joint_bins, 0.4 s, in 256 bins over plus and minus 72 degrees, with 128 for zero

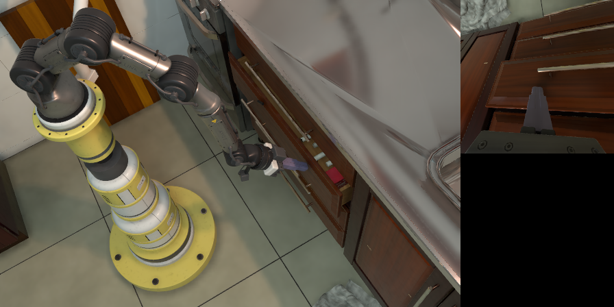R joints -12 61 60 50 -24 -38 6, 520 174 97, 62 39 -68, -54 84 0, 0. Camera 722 -443 1268, -30 44 -85, 92 35 -15

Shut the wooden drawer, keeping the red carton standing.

126 134 121 123 123 132 133 0
